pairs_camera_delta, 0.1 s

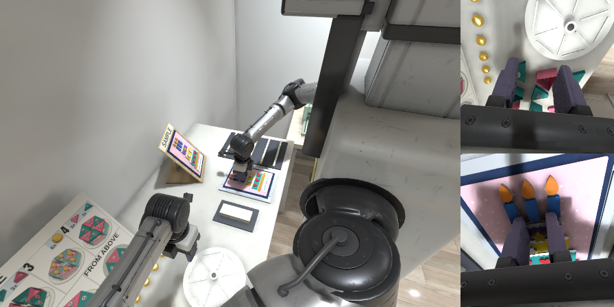R 53 97 996, 4 74 67, 34 -64 69, 23. L -126 254 592, 4 74 67, 94 20 -28, 44. Base. Camera 763, -4 -74 -67

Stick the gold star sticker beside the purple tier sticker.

R: position x=+0 y=-4 z=-3 rotation rx=+0.0 ry=-0.1 rz=+0.1 grip=-1 | L: position x=+0 y=+0 z=+0 | base forward=+0 left=+0 turn_left=+0.0
